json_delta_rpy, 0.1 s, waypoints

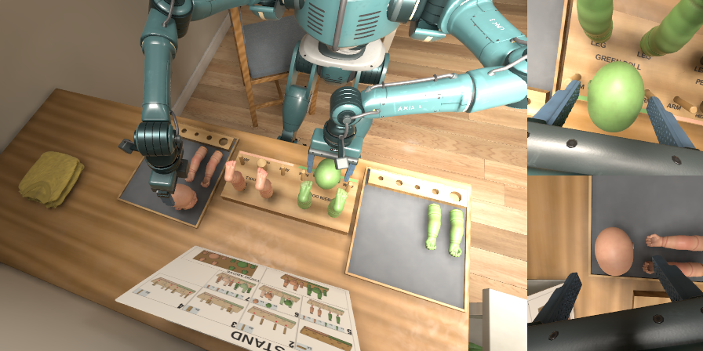R 620 -297 145, 6 -21 -98, -97 -25 0, 91. L 464 66 113, 21 0 -98, 1 -100 0, 85. Base. Camera 803 59 755, -39 -21 -90, -32 95 -8

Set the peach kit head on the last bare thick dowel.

{"right": {"position": {"x": 2.6, "y": -6.8, "z": -33.0}, "rotation": {"roll": 0.1, "pitch": 0.1, "yaw": 0.4}}, "left": {"position": {"x": -6.1, "y": 0.1, "z": 29.9}, "rotation": {"roll": -0.1, "pitch": -0.1, "yaw": -0.4}}, "base": {"forward": -0.2, "left": 0.5, "turn_left": 0.0}}
